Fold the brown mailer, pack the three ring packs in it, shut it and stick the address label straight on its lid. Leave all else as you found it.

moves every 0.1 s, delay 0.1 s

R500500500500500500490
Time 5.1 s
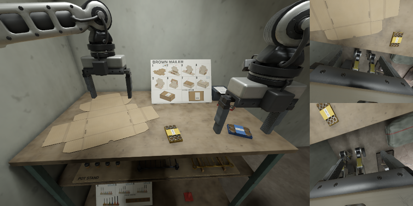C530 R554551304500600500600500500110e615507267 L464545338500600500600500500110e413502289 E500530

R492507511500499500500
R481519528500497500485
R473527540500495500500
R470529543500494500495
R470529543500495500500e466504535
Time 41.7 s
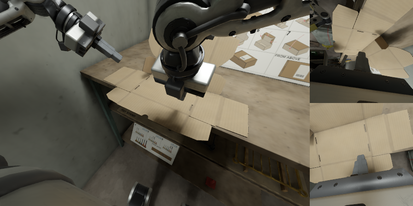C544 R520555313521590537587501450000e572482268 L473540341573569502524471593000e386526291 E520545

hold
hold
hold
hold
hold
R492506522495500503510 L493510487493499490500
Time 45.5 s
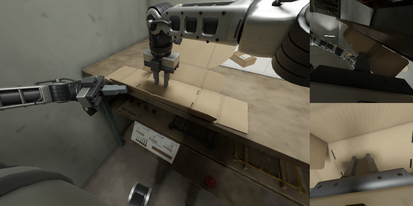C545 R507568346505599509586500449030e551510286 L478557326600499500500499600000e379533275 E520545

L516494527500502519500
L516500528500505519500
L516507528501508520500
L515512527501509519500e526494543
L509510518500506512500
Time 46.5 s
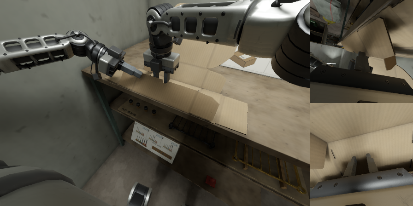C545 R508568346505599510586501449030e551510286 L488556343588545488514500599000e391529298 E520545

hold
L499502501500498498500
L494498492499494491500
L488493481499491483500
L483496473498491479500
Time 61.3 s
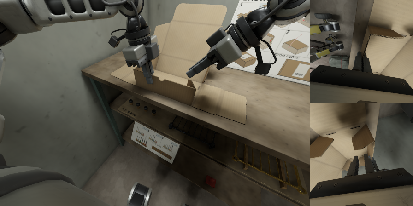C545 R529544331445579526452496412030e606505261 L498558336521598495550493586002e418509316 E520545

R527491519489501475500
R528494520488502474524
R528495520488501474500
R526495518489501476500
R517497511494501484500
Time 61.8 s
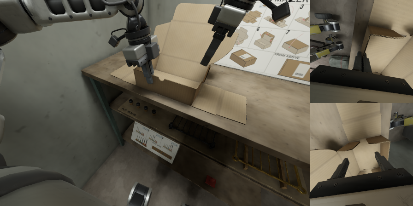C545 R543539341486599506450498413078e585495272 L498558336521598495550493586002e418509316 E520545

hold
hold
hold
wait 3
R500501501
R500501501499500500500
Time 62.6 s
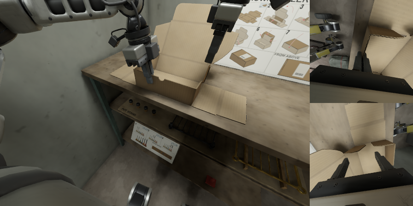C545 R546538343495600503449501414078e577494275 L498558336521598495550493586002e418509316 E520545

hold
hold
hold
R502509504
R503519508
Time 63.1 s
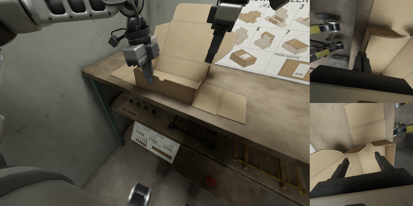C545 R546539343495600502449500414078e576495276 L498558336521598495550493586002e418509316 E520545

R502525506
R500523500
R497516494
R494509489
R491502486
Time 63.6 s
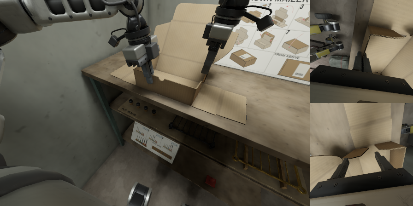C545 R546549344496600502449500414078e579499277 L498558336521598495550493586002e418509316 E520545

R490501484e506490492
R490502484
R491503484500500500489
R493503488
R495503492499500500479
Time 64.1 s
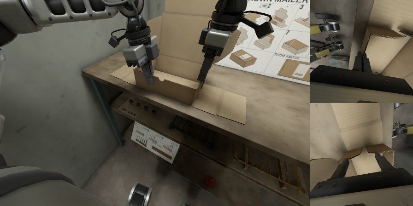C545 R542550336496600503449501414078e582495273 L498558336521598495550493586002e418509316 E520545

R497503495
R498503497500500501468 L500501500500500500528
R499504499
R500504500
hold
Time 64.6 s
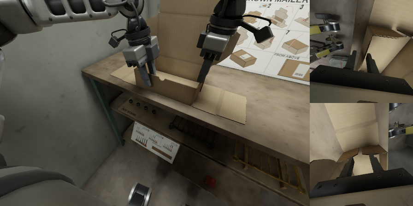C545 R540551333495600503449500414046e584494272 L498559336521598495551493586030e418509316 E520545

L500496501
L497479502
L494463503501502500500
L493468508506511502500
L495482513510520504500
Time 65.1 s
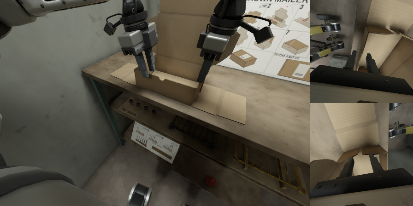C545 R540551333495600503449500414046e584494272 L496548337521598496553492584030e417507315 E520545

L496494515513525505500
L496498515514526505500e502496499
L495501515513526505500e500496498
L496501515513526505500e499500499
L496501514514526505500e496502499
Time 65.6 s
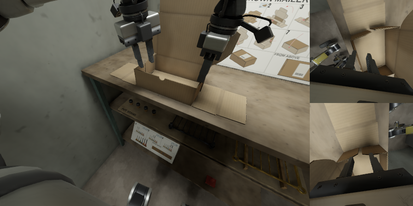C545 R540551333495600503449500414046e584494272 L493545345514598512586482548030e419504315 E520545

L497500514514526505500
L497500514513526505500
L496501514513526505500
L496500514514526504500
L496500515514526504500
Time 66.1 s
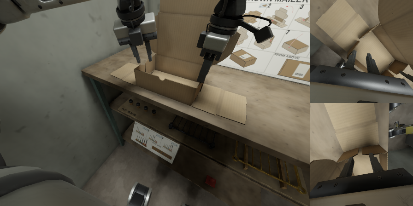C545 R540551333495600503449500414046e584494272 L491546352515594530599485497030e416506314 E520545

L496501515513526505500
L497504515513525505500
L500515517511521504500
L503529518508516503500e496512501
L505540518504509502500e500513504
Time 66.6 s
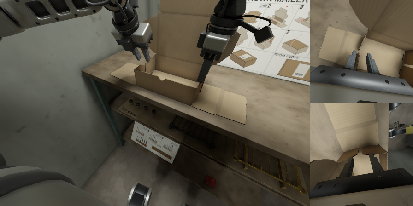C545 R540551333495600503449500414046e584494272 L490550361524588542588498453030e411511313 E520545

L507542515502503500484e505514507
L506528508
L503510501500499500485
L502500499
L501500500
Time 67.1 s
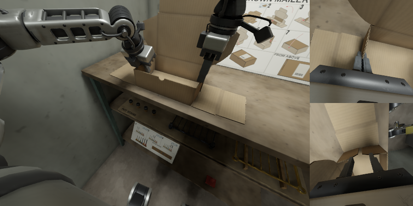C545 R540551333495600503449500414046e584494272 L493564365525587543586500449002e412516315 E520545

hold
hold
L500500500
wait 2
R501488490501493498495
R502476480502485496486
R504478477504478495500
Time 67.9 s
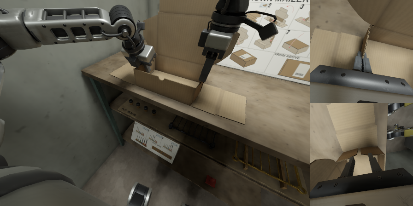C545 R540548330497600504455502411032e584493271 L493564365525587543586500449002e412516315 E520545

R506491480505473494492 L500500500499500500500
R507498482505470494500 L501498502495500503500
R507499482505469494491 L502495503490500506500
R507499482505470494500e517497484 L503494504487500508500
R507499482505470494493e516497483 L503494504487500508500
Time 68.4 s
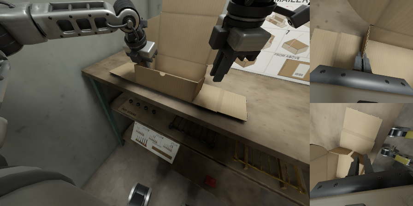C545 R543544319503599513507513401015e593489263 L494562366520592534586500449002e416515317 E520545

R507499481505470494500 L502494504487500508500
R508500480505470494494 L502495504487500508500
R511503479503470493500 L502495504487500508500
R513508477502470492500 L502495503488500507500
R517517474501470491500 L501497502492500505500
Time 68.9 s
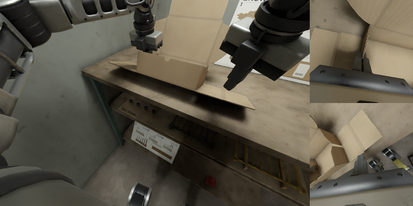C545 R548544308505597524560517422000e603490253 L495558368506599510586500449002e431511321 E520545

R520526474501472489500e521513481
R520540485506482487500e515513489 L500501500
R517548496511492488500e507513500
R509534500508497493500
hold
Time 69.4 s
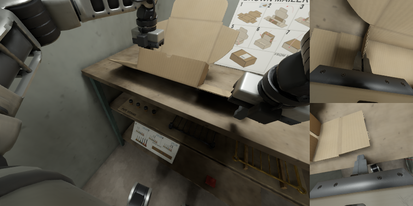C545 R557563300514592537586507449000e612497247 L495558369503600506586500449002e436511322 E520545

hold
R500499501500500500500
R501500502
R504502506502500499500
R507504511504501497500
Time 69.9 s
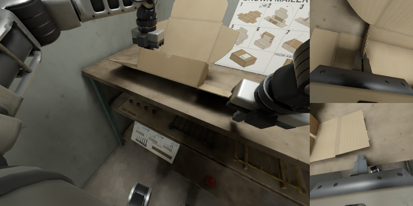C545 R558564301515591539586507449000e612498247 L495558369503600506586500449002e436511322 E520545

R508505513505501497500
R508502513506500498500 L500501500501500499500
R510491511508501500500 L498504498508500496500
R510479509510501502500 L497507496514500492500
R504472508510501504500 L496508494516500491500
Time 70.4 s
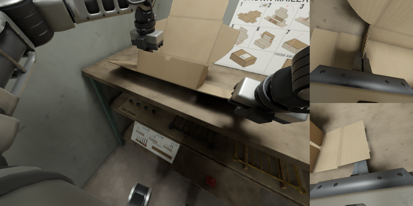C545 R563563307518585549585511449000e613500247 L495559368508599514586500449002e432511322 E520545

R496472508509501505500 L497507495514500492500
R488474508508501505500 L498507496512501493500
R483475509507501505500e493488501 L498506497511501494500
R479479510505500505500 L498505498509501496500e485502493
R477481511504500505500 L499504498507502497500
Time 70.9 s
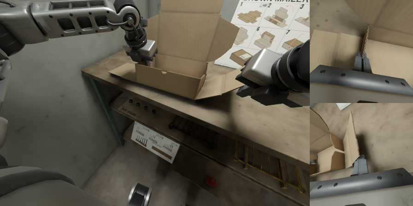C545 R558548311512578561583526451000e614497242 L494562366522591536587499451002e417515317 E520545

R476484513503500505500 L499503499506502498500
R476486515501500504510 L500502499505502499500
R478489518499499504508 L500501499
R481492522499499504519 L501501499502502500500
R486499526498498503500
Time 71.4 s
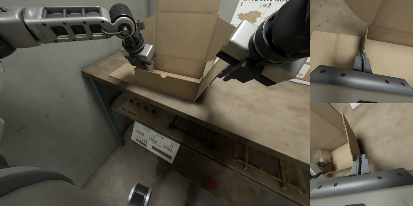C545 R546541319505578562581533451005e607492250 L493563366525587543587499451003e413515315 E520545

R489507529497498503531
R490513530497498503500
R488517528497498503511
R485521524e485507521
R487522519499500500503
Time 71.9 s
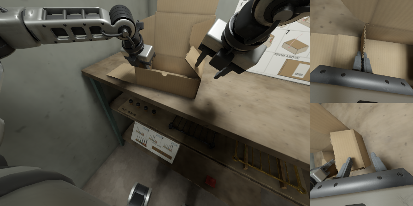C545 R540545333500581558581535452057e601495260 L492563366523586545588501452003e413515315 E520545

R490520513 L502500497
R492519510499500498496
R498518507497500495500
R502519506496500493491
R504521505495500491500
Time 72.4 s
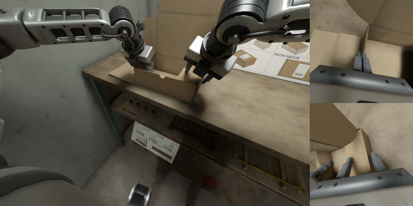C545 R536554338505583556582529451048e594498268 L493564366525586545587501451002e412516315 E520545

R504522504493500489490
R505522502492500488490
R505522502492499488481
R506515499494499491500
R505510498497499495490
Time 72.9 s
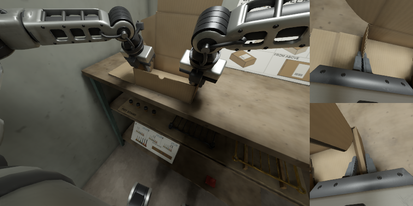C545 R539562339522586546586505449025e585499274 L492564366525585546587501451003e412516315 E520545

R508509496497500497490
R510508494497500497490
R509508495
R506509497496501497490
R505509498496501497490
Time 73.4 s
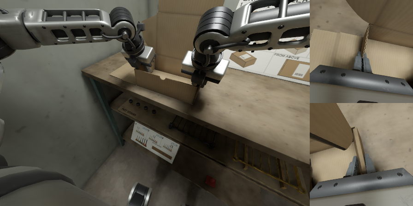C545 R541562338522586546586505450022e586498273 L493564365525586545587501450002e412516315 E520545

R505509498496501496490
hold
hold
R505514498
R505518497496501497500
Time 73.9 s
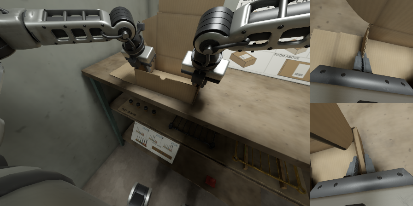C545 R541562338523586546586504450021e586498273 L493564366525586545587501450002e412516315 E520545

hold
R505519498
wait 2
R505515498
R505511498
R505510498 L500499499
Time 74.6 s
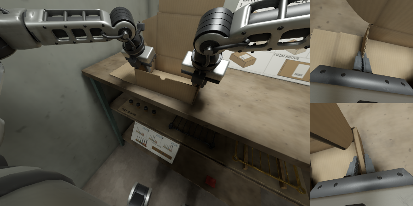C545 R541562338523586547586504450020e586498273 L493564366525586545587501450002e413516315 E520545

hold
R505509498
hold
hold
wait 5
R505514498
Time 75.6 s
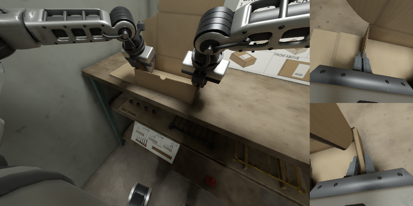C545 R541562338523586546586505450020e586498273 L493564366525586545587501450002e413516315 E520545

R505518498
R505519498
hold
hold
R505524498 L500499499498502500530
R505530498
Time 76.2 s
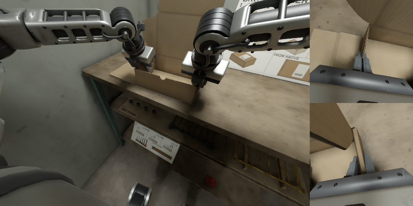C544 R541562338523585547586504450019e586498274 L493564366525586545587501450011e413516316 E520545

R505533498 L500500500498501500500
R504536498 L500501501
R504534498495500499490 L497487497
R503528499497500499500 L494469492
R503530499 L492462491
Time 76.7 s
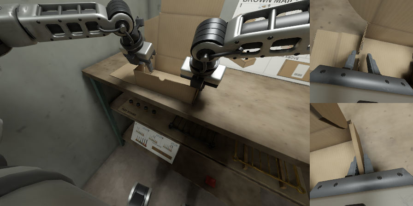C544 R541566338524586545586503449015e586500275 L492558364525586544586500449032e412515315 E520545

R503533499 L493464492
L496479496
R501502503499500500494 L501504503
hold
hold
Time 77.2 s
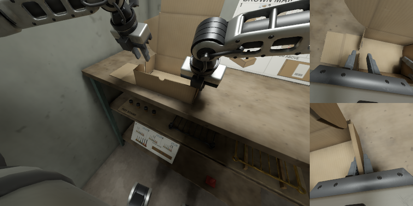C545 R541565338523586545586503449012e586500274 L490549361525587543586500449032e409511311 E520545

hold
R500503500
R500503500501500499496 L500501501
hold
R500502500501500498500
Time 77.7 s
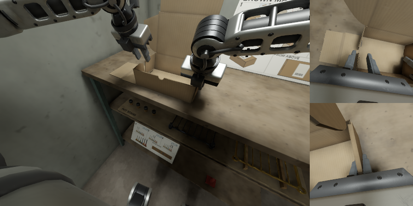C545 R541565338524587544586502450010e586500274 L490548361525587543586500449032e409511312 E520545

R500502500501500498495
R501501500501499498500
hold
hold
hold
R501505499501500499507
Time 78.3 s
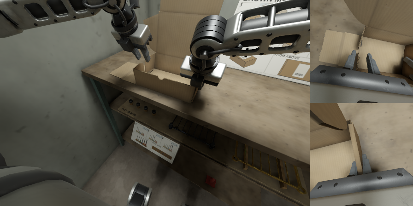C545 R541565338525586544587500450009e585500274 L490548361525587543586500449032e410511312 E520545

R501508499
R501514499
R501519499
R501523499
R501526499
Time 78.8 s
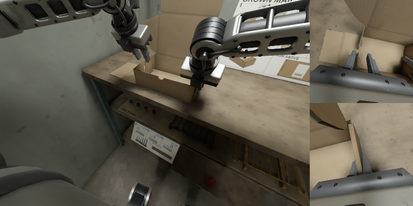C544 R541566339524586544587501450010e585500275 L490548361525586544586500449032e410512312 E520545

hold
R501525499
hold
hold
R501526499502500498508
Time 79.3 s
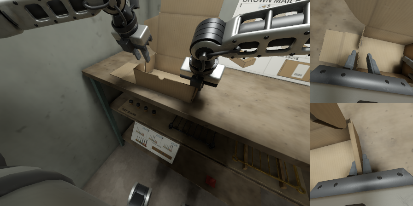C544 R541566339524587543587501450009e585501276 L490548361525586544586500449032e410512313 E520545

R501528499502500498510
R501530500
R503530500
R503530500
R501502502500500500500
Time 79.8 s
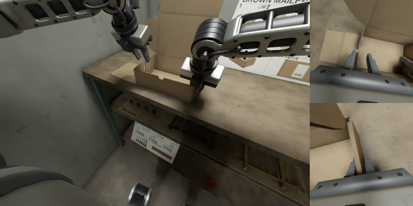C544 R541567339521588542587503450019e586502276 L490548361525586544586500449032e410512313 E520545

hold
hold
hold
R500503500
R502502502502499497500 L491500499497500501483
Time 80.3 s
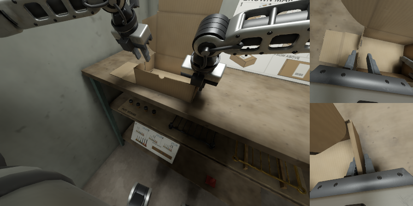C545 R541566339520589541586503450019e586502275 L490548361525587543586500449032e410511312 E520545

R507500506503498494500 L469495497489499502500
R510498509505498493487 L449491495483499502485
R507500506 L442493495481499503500
L444502497485499503500
L448517501493500503500
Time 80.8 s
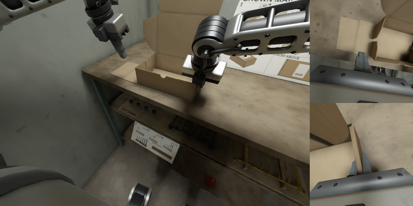C545 R543565341525586545588500452009e585501275 L469545359521595522587492451000e402513307 E520545

R503502501499500500500 L457533506502500501500
R503499502494500503497 L476546511510499496500
R503497503489501505497 L492544511513498494500
R503496503486501507497 L498526507508499496500
R503497503485500507497 L500508502503500499500
